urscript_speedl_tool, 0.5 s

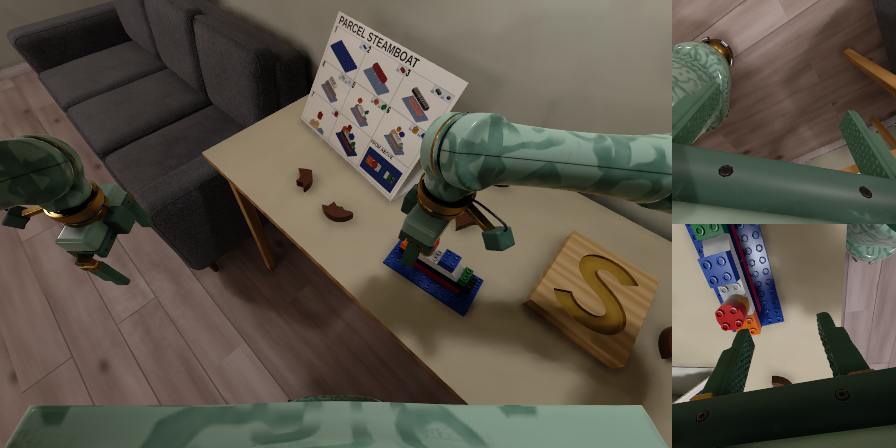R 140 423 240, 0 100 0, -62 0 -78, 58. L -374 468 258, -1 100 1, -1 -1 100, 110. Base. Head 0 56. Camera 580, 0 83 56, 100 0 0

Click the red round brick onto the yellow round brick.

speedl(in_tool([-0.020, 0.157, -0.037, 0.00, 0.00, 0.00]), a=5) # right
rq_move(120) # right
speedl(in_tool([0.000, 0.000, 0.000, 0.00, 0.00, 0.00]), a=5) # left
rq_move(0) # left
set_base([0.000, 0.000, 0.000])
set_head([0.00, 0.00])
